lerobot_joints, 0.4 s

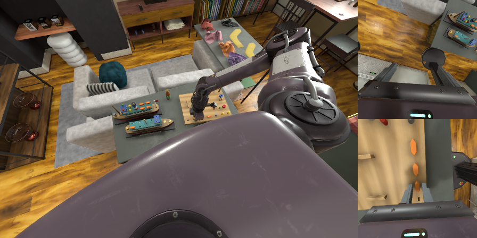R joints 78 62 -125 106 -47 -17 60, 342 -306 37, -1 -1 -100, -93 36 1, 24. L joints 11 139 3 118 -77 50 120, 348 383 499, 0 0 -100, 0 -100 0, 110. Torso joints 874. Base. Head -31 65. Camera 107 -32 745, 36 -22 -90, -52 -85 0
{"right_j1.pos": 77.9, "right_j2.pos": 61.9, "right_j3.pos": -125.2, "right_j4.pos": 106.1, "right_j5.pos": -46.8, "right_j6.pos": -17.1, "right_j7.pos": 60.4, "right_grip.pos": 22, "left_j1.pos": 11.5, "left_j2.pos": 139.0, "left_j3.pos": 3.1, "left_j4.pos": 118.1, "left_j5.pos": -77.2, "left_j6.pos": 49.7, "left_j7.pos": 120.2, "left_grip.pos": 100, "t1.pos": 874.0, "forward.pos": 0.0, "left.pos": 0.0, "turn_left.pos": 0.0, "pan.pos": -31.4, "tilt.pos": 64.5}

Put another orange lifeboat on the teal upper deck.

{"right_j1.pos": 77.4, "right_j2.pos": 61.5, "right_j3.pos": -125.2, "right_j4.pos": 105.5, "right_j5.pos": -46.3, "right_j6.pos": -17.0, "right_j7.pos": 60.2, "right_grip.pos": 0, "left_j1.pos": 11.4, "left_j2.pos": 139.0, "left_j3.pos": 3.1, "left_j4.pos": 118.1, "left_j5.pos": -77.2, "left_j6.pos": 49.7, "left_j7.pos": 120.2, "left_grip.pos": 100, "t1.pos": 874.0, "forward.pos": 0.0, "left.pos": 0.0, "turn_left.pos": 0.0, "pan.pos": -31.4, "tilt.pos": 64.5}
